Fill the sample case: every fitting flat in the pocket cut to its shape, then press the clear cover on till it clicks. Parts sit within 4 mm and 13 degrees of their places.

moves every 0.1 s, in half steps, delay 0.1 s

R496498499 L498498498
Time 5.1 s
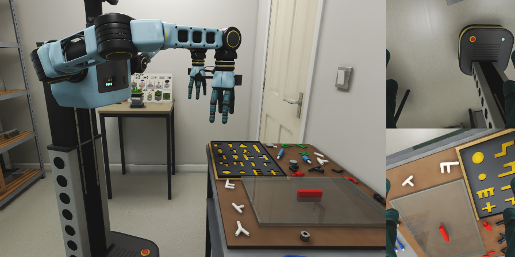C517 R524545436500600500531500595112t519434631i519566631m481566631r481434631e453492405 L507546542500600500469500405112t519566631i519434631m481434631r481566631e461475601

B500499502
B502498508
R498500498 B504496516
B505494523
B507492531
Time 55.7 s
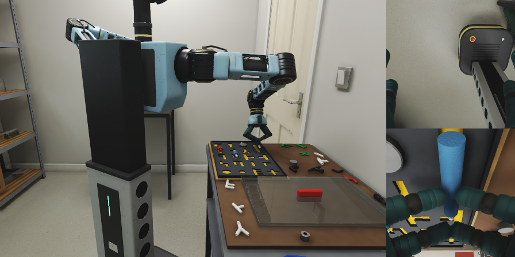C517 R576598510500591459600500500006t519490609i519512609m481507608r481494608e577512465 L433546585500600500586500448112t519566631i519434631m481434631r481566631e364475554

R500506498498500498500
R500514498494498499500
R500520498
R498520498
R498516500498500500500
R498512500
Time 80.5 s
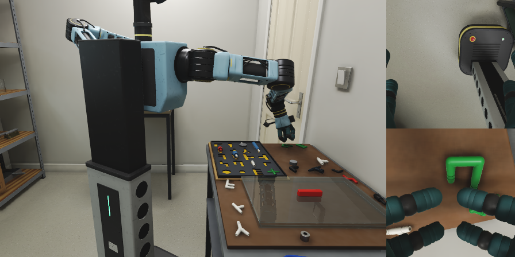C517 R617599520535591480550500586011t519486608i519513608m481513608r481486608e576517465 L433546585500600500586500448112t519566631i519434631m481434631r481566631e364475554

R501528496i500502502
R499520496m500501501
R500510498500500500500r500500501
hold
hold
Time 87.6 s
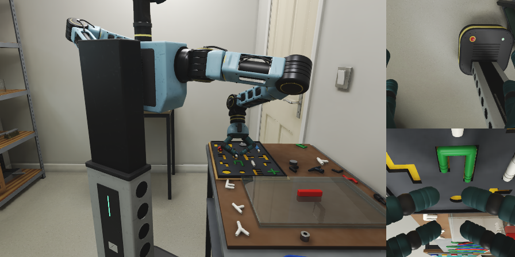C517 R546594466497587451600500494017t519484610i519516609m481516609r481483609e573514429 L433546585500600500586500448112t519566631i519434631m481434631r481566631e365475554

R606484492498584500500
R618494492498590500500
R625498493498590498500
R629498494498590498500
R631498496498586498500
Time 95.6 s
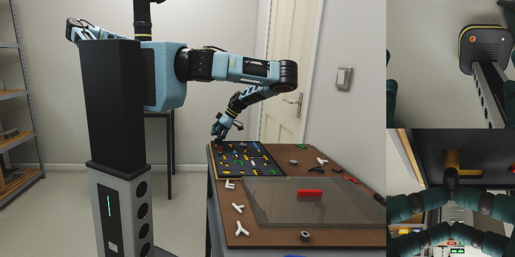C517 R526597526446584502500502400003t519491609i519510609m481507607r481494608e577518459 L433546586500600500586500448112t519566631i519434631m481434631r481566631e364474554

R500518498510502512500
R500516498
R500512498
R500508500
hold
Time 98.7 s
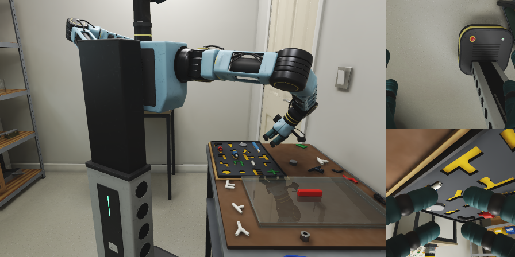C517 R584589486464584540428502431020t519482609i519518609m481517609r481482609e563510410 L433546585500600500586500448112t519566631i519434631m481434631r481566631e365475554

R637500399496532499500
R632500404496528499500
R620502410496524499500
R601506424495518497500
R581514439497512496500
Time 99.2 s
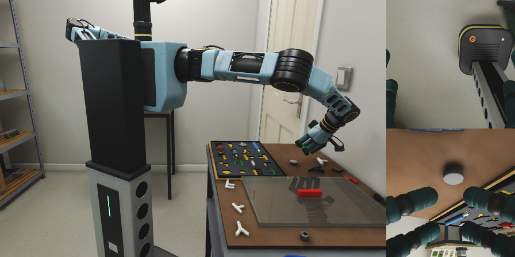C517 R611590467472585545415500447020t519482609i519518609m481517609r481482609e564511411 L433546585500600500586500448112t519566631i519434631m481434631r481566631e365475554

R554520460498508498500
R532524476
R516518489
hold
hold
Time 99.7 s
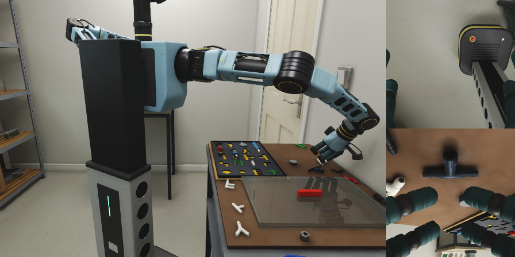C517 R620594460474585545413499451020t519482609i519518609m481517609r481482609e568512418 L433546585500600500586500448112t519566631i519434631m481434631r481566631e365475554

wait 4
R496498501
hold
hold
hold
R495504505
R492510510
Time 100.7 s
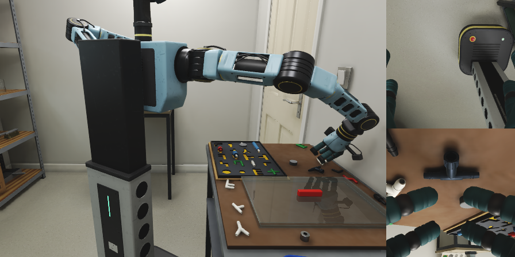C517 R621594460475586545413500451020t519482609i519518609m481517609r481482609e568512418 L433546585500600500586500448112t519566631i519434631m481434631r481566631e365475554

R488520514500500498500
R487524517
R487530517
R488532514
R492530510
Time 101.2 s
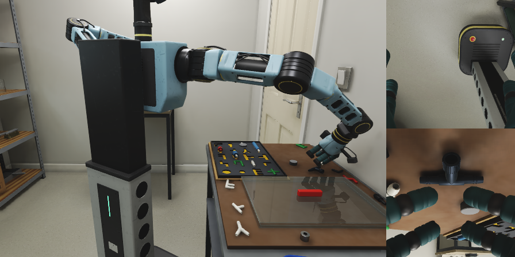C517 R619598463475586545413500452020t519482609i519518609m481517609r481482609e569513419 L433546585500600500586500448112t519566631i519434631m481434631r481566631e365475554

R495526505
R496520503
R496516501
hold
hold
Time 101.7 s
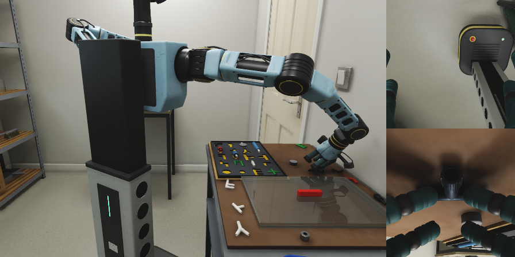C517 R618604464475586545413500451020t519482609i519518609m481517609r481482609e570514422 L433546585500600500586500448112t519566631i519434631m481434631r481566631e365475554

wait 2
Rt500505500i500495500m500496500r500505500
hold
Rt500505500i500495500m500496500r500505500
Rt500505500i500495500m500496500r500505500
Rt500505500i500495500m500496500r500505500
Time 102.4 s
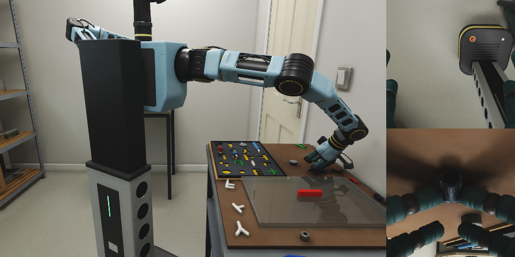C517 R618604464475586545413500451011t519487609i519514609m481514609r481487609e570514422 L433546585500600500586500448112t519566631i519434631m481434631r481566631e365475554

Rt500505500i500495500m500496500r500505500
Rt500499500i500500499m500496501r500505501
Rt500499499i500501499m500496500r500505500
Rm500495500
Rt500502499i500498499m500499499r500501499
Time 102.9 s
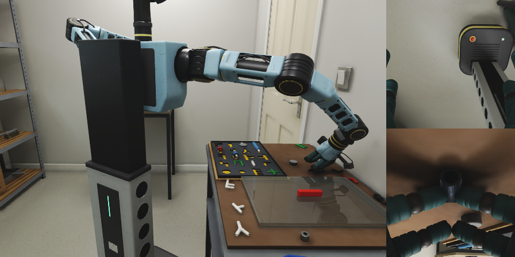C517 R618604464475586545413500452006t519490609i519511609m481508609r481494609e570514422 L433546585500600500586500448112t519566631i519434631m481434631r481566631e365475554

Rt500503498i500495497m500498497r500503497
hold
R498496498i500496498
R498494498
R500488498
R498482500
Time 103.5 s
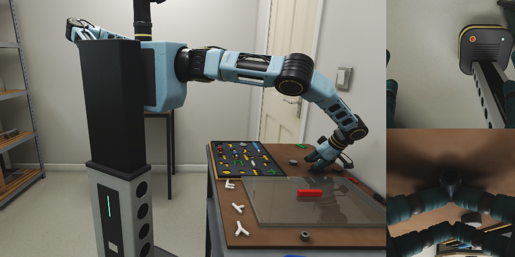C517 R618604464475586545413500452002t519491608i519510608m481508608r481495608e570514422 L433546585500600500586500448112t519566631i519434631m481434631r481566631e365475554

R498472500
R494464501
R485456505502496500500
R469446511502492500500
R443446524500484500500e470490454
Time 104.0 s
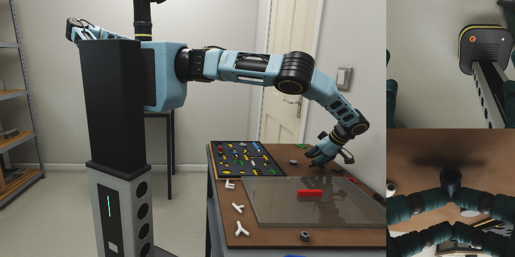C517 R617599464475586545413500451002t519491608i519509608m481508608r481495608e568512418 L433546585500600500586500448112t519566631i519434631m481434631r481566631e365475554

R415454535500474500500t500502499e467494451
R390470545500462500500t500503499i500496498m500496498r500503498e471498460
R373482552500454500500i500495497r500504497
R364492556500444502500t500504498m500495497r500505496
R357496555500438502500t500504497i500494496m500495497r500506496
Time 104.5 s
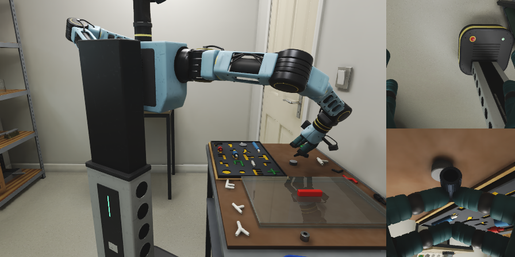C517 R601591472468586539423501436002t519491609i519510609m481507608r481495608e562511409 L433546585500600500586500448112t519566631i519434631m481434631r481566631e365475554

R357498553500432502500t500505497i500493495m500494496
R359498551500426502500r500506496
R364500546500422502500i500492495
R373500542501424504500m500494496
R390508535501430504500
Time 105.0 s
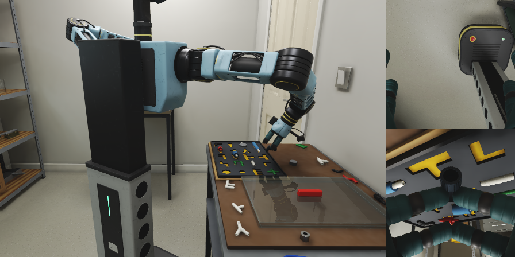C517 R573590482454586520461500408002t519492609i519510609m481507608r481495608e564510411 L433546585500600500586500448112t519566631i519434631m481434631r481566631e365474554

R413522527500442502500
R440532518500458502500
R463534510500474500500t500504497i500495496m500496497r500504497
R481526505t500502498i500497497m500498499r500502498
R492516499i500497498r500502499
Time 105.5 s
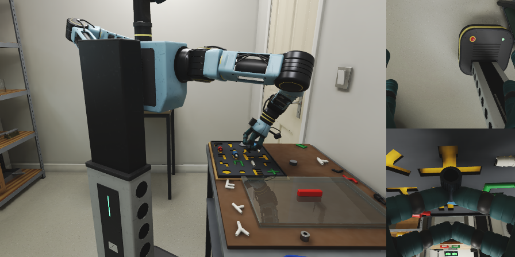C517 R557594488449586502496500400002t519491609i519510609m481507608r481495608e570512421 L433546585500600500586500448112t519566631i519434631m481434631r481566631e365475554

hold
Rt500502499
hold
hold
R498504500501500506500
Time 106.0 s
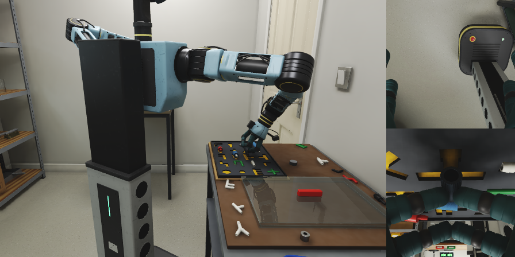C517 R556597488449586500500500400002t519491609i519510609m481507608r481495609e571513422 L433546585500600500586500448112t519566631i519434631m481434631r481566631e365475554

R496508501502498512500
R496514499501498516500
R496516499501498516500
R498518498500498512500
R500516498
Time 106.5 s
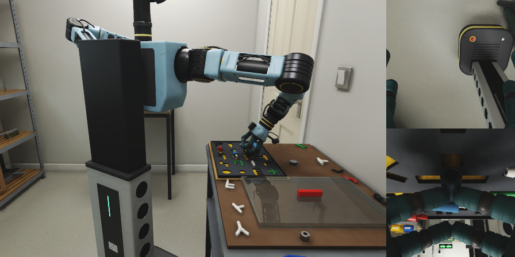C517 R555599488443582500501500400002t519492609i519510609m481507608r481495609e572513425 L433546585500600500586500448112t519566631i519434631m481434631r481566631e365475554

R500512498
R500508498
hold
hold
hold
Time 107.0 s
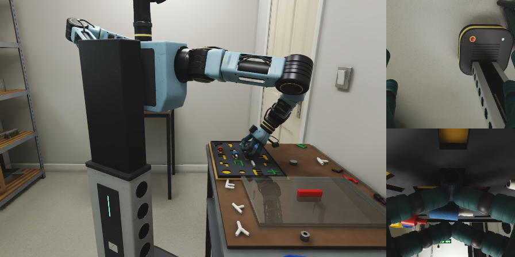C517 R555601488440580499502500400002t519492609i519510609m481507608r481495609e572514427 L433546585500600500586500448112t519566631i519434631m481434631r481566631e365475554

hold
hold
R500500498t500501499i500498499m500499499r500502499
Rt500500499i500501500m500500499r500500499
Rt500498500i500502500m500502500r500498500
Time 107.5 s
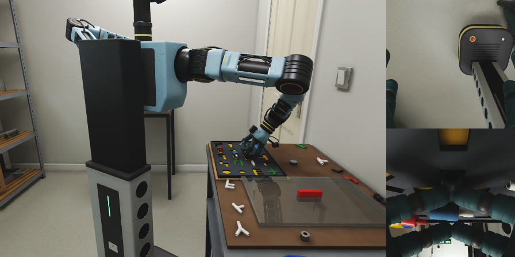C517 R556601488440580499502500400002t519492609i519510609m481507608r481495609e572514427 L433546585500600500586500448112t519566631i519434631m481434631r481566631e365475554

Rt500495500i500505500m500504500r500495500
R498496500t500493500i500507500m500508500r500490500
R498492500t500494500i500505500
R498484498m500505500
R500474498m500502501
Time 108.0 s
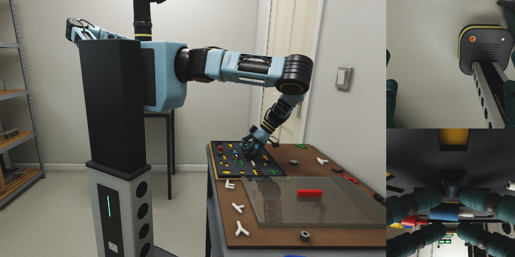C517 R556601488440580499502500400013t519486608i519515609m481513608r481488609e572514427 L433546585500600500586500448112t519566631i519434631m481434631r481566631e365475554

R505460495500492500500m500501501
R513450492500482498500
R529448483500462498500
R546454474500442498500
R565468466499422496500
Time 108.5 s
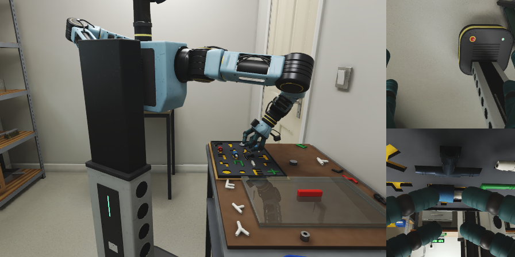C517 R558594487441581494510500401017t519484609i519517609m481516609r481484609e572513425 L433546585500600500586500448112t519566631i519434631m481434631r481566631e365475554

R579482462501408496500
R591492460501402496500e519502552
R598498457501400496500e514500544
R604498458501400496500e510498535
R608500457501400496500e509496527
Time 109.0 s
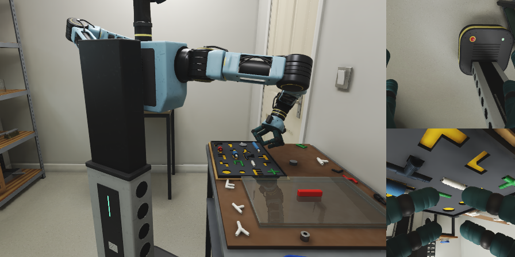C517 R574590479456582464565501424017t519483609i519517609m481516609r481484609e575513432 L433546585500600500586500448112t519566631i519434631m481434631r481566631e365475554

R613500458502402498500
R617500460504404497500
R623498461504408497500
R627498460504412497500
R631500459502414498500
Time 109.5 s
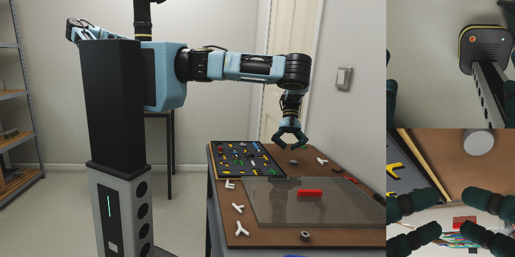C517 R597590470488584448598501480017t519483609i519517609m481516609r481484609e575513435 L433546585500600500586500448112t519566631i519434631m481434631r481566631e364475554

R635500458502418498500
R631500461502426498500
R624500464502438498500
R606506469502450498500
R587512475502462498500
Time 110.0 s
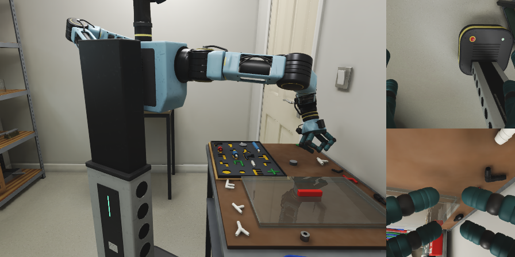C517 R624590462516585450595501532017t519483609i519517609m481516609r481484609e575513432 L433546585500600500586500448112t519566631i519434631m481434631r481566631e364475554

R558520482502474498500
R534522488
R515518495
hold
R500502498
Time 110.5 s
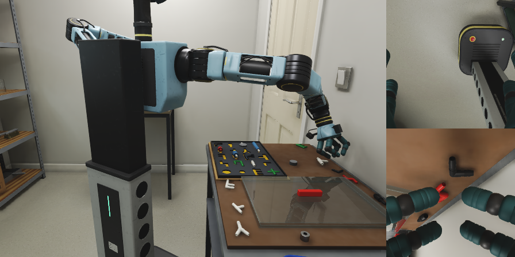C517 R637594459525586455588500548017t519483609i519517609m481516609r481484609e575514434 L433546585500600500586500448112t519566631i519434631m481434631r481566631e364475554

hold
hold
hold
R501504494
R504512489
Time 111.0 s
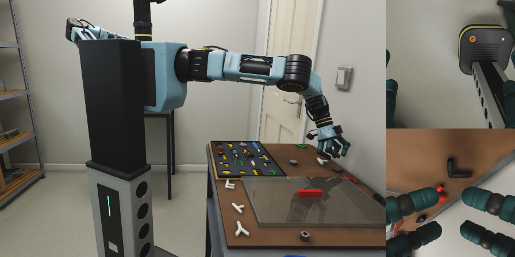C517 R637594459525586455587500549017t519483609i519517609m481516609r481484609e575514434 L433546585500600500586500448112t519566631i519434631m481434631r481566631e364475554

R507520485500498500500
R509526482
R509530480
R507532483
R504530489
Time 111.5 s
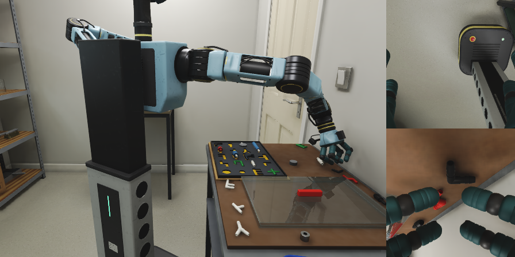C517 R639599456525586455587500549017t519483609i519517609m481516609r481484609e575515435 L433546585500600500586500448112t519566631i519434631m481434631r481566631e364475554

R501528494
R499520496
R498514498
R498508498
hold
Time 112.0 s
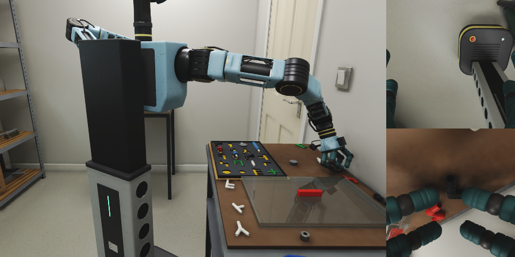C517 R639604455525586455587500549017t519483609i519517609m481516609r481484609e576517437 L433546585500600500586500448112t519566631i519434631m481434631r481566631e364475554

hold
hold
Rt500504501i500495500m500495500r500505501
hold
Rt500505500i500495500m500495500r500505500
Rt500505500i500495500m500495500r500505500
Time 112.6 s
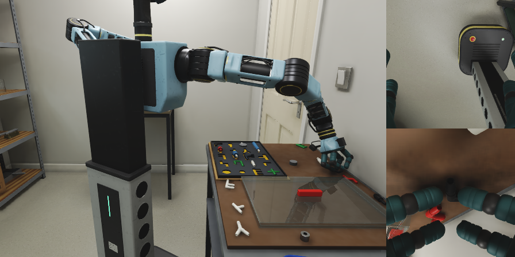C517 R639605454525586455587500549010t519487609i519513609m481513609r481488609e576517437 L433546585500600500586500448112t519566631i519434631m481434631r481566631e364475554

Rt500505500i500495500m500495500r500505500
Rt500505500i500495500m500495500r500505500
Rt500505500i500495500m500495500r500505500
R498496500t500501499i500499499m500499499r500501499
R498492500t500502497i500496496m500497497r500503497
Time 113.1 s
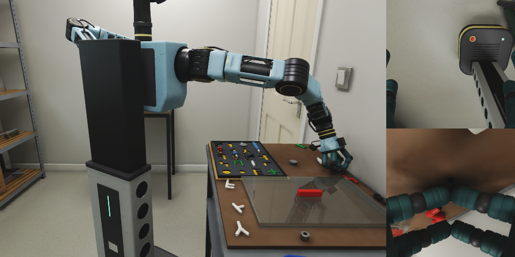C517 R639604455525586455587500549000t519493610i519508610m481507610r481493610e576517437 L433546585500600500586500448112t519566631i519434631m481434631r481566631e365475554

R500486498
R498478498t500504498i500494496m500495497r500505497
R496468499t500503499i500495498m500497498r500504498
R492460499500502500500
R478448502500510500500i500495497m500497498r500503498
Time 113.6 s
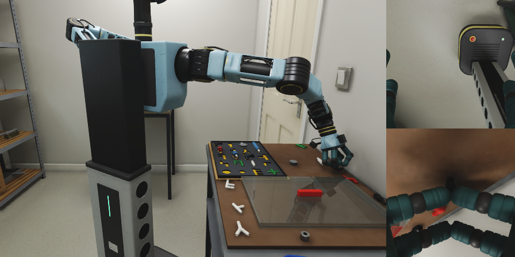C517 R639601455525586455587500549000t519493609i519508610m481506608r481494609e575516435 L433546585500600500586500448112t519566631i519434631m481434631r481566631e365475554

R461442507500520500500t500503498
R431448510500538500500i500495496
R405462514500554500500t500504497i500494495m500496497r500504497
R385478516500572502500i500493495m500495497r500505497
R375488519498584502500t500505496i500492494m500494496r500506496
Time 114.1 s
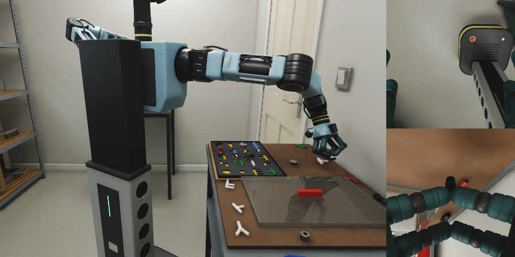C517 R628592457516586451596499529000t519493610i519508610m481506608r481494609e574513430 L433546585500600500586500448112t519566631i519434631m481434631r481566631e365475554

R374496520498592502500m500493495r500507495
R378498523498596502500t500506496i500491493
R382498524498598502500
R384498524498600502500
R391498525500602502500
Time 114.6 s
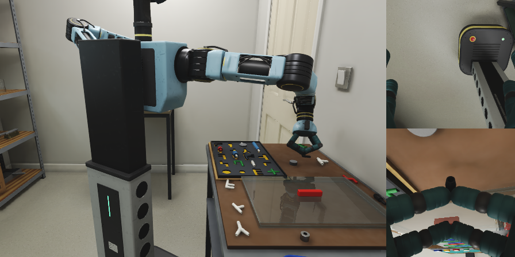C517 R603591461484586452594500467000t519493610i519508610m481506608r481495608e573513429 L433546585500600500586500448112t519566631i519434631m481434631r481566631e365475554

R395498526500604502500
R399500528500606502500
R406500530500606502500
R414500531500602502500
R426504527500594502500e473498452 Le502500502
